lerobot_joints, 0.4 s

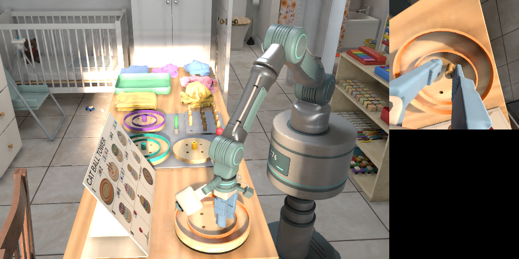R joints -30 48 86 0 45 90, 574 316 50, 1 0 -100, 86 51 1, 27. Torso joints 170. Base. Camera 977 1077 823, -33 -82 -47, -93 37 1
{"j1.pos": -30.2, "j2.pos": 48.3, "j3.pos": 86.5, "j4.pos": -0.4, "j5.pos": 44.5, "j6.pos": 89.8, "grip.pos": 30, "t1.pos": 170.1, "forward.pos": 0.0, "left.pos": 0.0, "turn_left.pos": 0.0}

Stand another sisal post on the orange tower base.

{"j1.pos": -29.8, "j2.pos": 43.8, "j3.pos": 86.8, "j4.pos": -0.3, "j5.pos": 48.7, "j6.pos": 89.3, "grip.pos": 34, "t1.pos": 170.1, "forward.pos": 0.0, "left.pos": 0.0, "turn_left.pos": 0.0}
